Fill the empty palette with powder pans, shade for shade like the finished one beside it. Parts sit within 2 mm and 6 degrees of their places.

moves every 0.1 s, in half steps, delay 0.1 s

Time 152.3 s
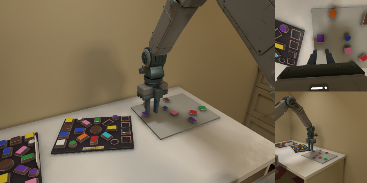C526 R520605415500600500586500551029e544482360

R603502491500506500500
R603502491
R601506491500504500500
R586510494500506500500
R568512495500506500500
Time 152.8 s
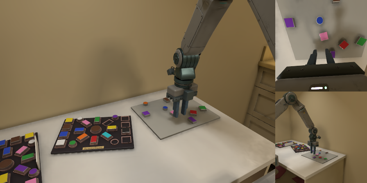C526 R547607412499600500588500547029e558478360

R542512498
R521508499
R508504500
hold
hold
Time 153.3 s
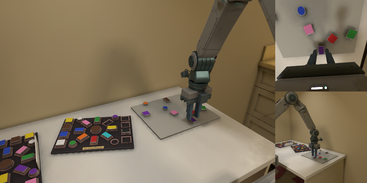C526 R555609412499600500589501545029e562479361

R500500500
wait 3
R500508500
R499516501
R499516501
R500512500
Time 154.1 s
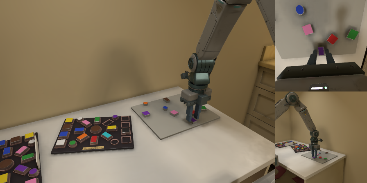C526 R555611412500600500589500545029e562480363

hold
hold
R500500500500502500486
R500502500
hold
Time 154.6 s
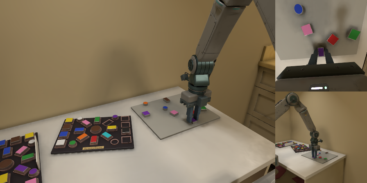C526 R555612412500600500590500544019e562481363

hold
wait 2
R500484500
R497468500
R482462498500510500500
R462470498499520499500
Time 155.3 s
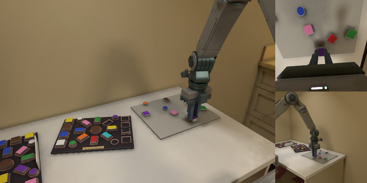C526 R554607412499600500591500542019e561478360

R438482499499528499500
R419490498500534500500
R408496498500536500500
R404500496500536500500
R402502497500536500500
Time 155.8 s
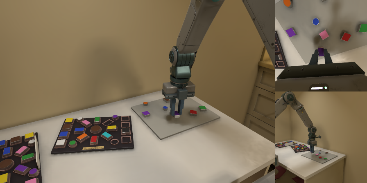C526 R533604411500600500599500513019e545478357

R404500496500536500500
R404500496500534500500
R402500497500534500500
R401502496500536500500
R402500497500536500500
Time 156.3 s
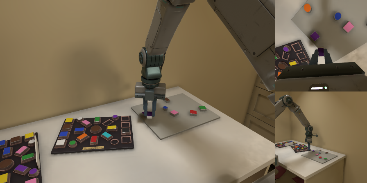C526 R507604411500600500598500480019e528483353

R404502496500536500500
R404502496500536500500
R402504497500536500500
R405506498500536500500
R419510498500532500500
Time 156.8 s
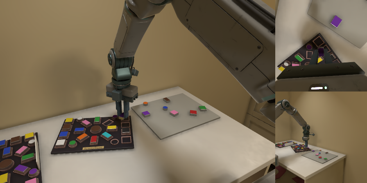C526 R481605410500600500586500449019e512492349

R438512499500528500500
R460510500500520500500
R479508498500510500500
R493504499
R499500501
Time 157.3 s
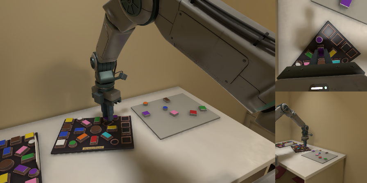C526 R471607410500600500578500437019e506498348

hold
R500500500500502500500
R500500500
hold
hold
R499508499
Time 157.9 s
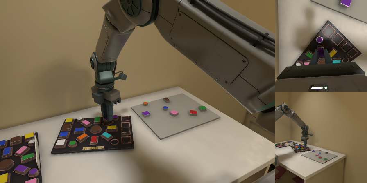C526 R470607410500600500577500436019e506498348

R497516497500502500500
R497520497
R500516500
R500512500
R500508500
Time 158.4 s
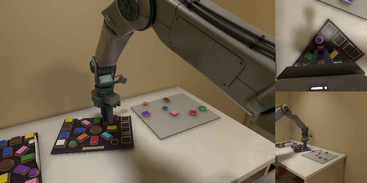C526 R470611410500600500577500436019e505500348

R500506500
hold
hold
R500504500500500500510
R500502500
hold
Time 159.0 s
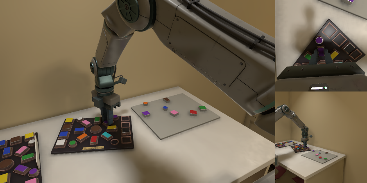C526 R470612410500600500576500436029e505501348

R500496500
hold
hold
hold
hold
R500484500
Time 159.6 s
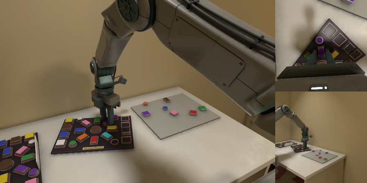C526 R470612410500600500576500436029e505500348

R504470501
R521468504500494500500
R542478509500486500506
R566488516500482500500
R586496522500480500500
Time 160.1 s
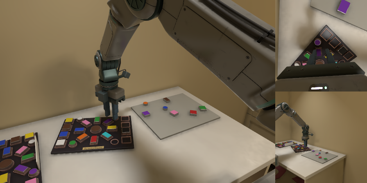C526 R478605412500600501581500442035e510494349

R597500525499478501500
R603498525499478501500
R606498525500478500500
R604498527500478500500
R604500527500480500500
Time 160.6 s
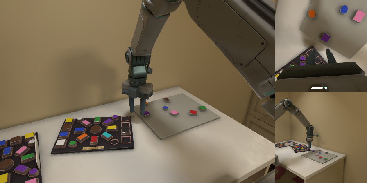C526 R505605418500600500591500460035e525488356

R604500527500480500500
R604500527500478500500
R604500527500478500500
R604500527500480500500
R604500527500480500500
